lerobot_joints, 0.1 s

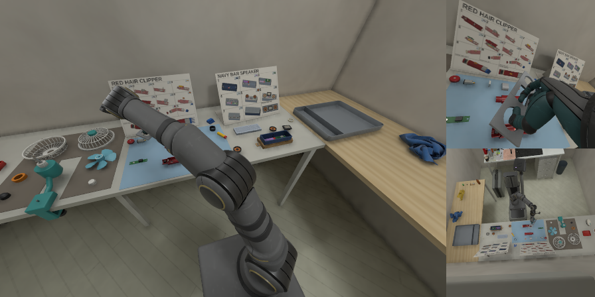R joints -39 24 -2 61 -32 69 83, 536 274 202, 17 25 -95, 82 -57 0, 5, tips 15 26 90, 17 49 91, 6 38 52. Torso joints 353. Base. Head -16 44. Camera 19 136 549, 69 -20 -70, -27 -96 0
{"j1.pos": -39.4, "j2.pos": 24.3, "j3.pos": -1.6, "j4.pos": 61.2, "j5.pos": -31.7, "j6.pos": 69.3, "j7.pos": 83.4, "grip.pos": 7, "thumb_x.pos": 15.3, "thumb_y.pos": 25.8, "thumb_z.pos": 90.5, "index_x.pos": 16.7, "index_y.pos": 49.5, "index_z.pos": 91.5, "middle_x.pos": 5.7, "middle_y.pos": 38.2, "middle_z.pos": 52.2, "t1.pos": 353.2, "forward.pos": 0.0, "left.pos": 0.0, "turn_left.pos": 0.0, "pan.pos": -15.9, "tilt.pos": 44.1}

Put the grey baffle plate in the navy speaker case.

{"j1.pos": -39.5, "j2.pos": 24.4, "j3.pos": -1.6, "j4.pos": 61.1, "j5.pos": -31.8, "j6.pos": 69.4, "j7.pos": 83.4, "grip.pos": 0, "thumb_x.pos": 16.2, "thumb_y.pos": 35.8, "thumb_z.pos": 85.5, "index_x.pos": 17.3, "index_y.pos": 40.4, "index_z.pos": 86.1, "middle_x.pos": 5.7, "middle_y.pos": 38.2, "middle_z.pos": 52.1, "t1.pos": 353.2, "forward.pos": 4.2, "left.pos": -52.9, "turn_left.pos": 0.0, "pan.pos": -15.9, "tilt.pos": 44.1}
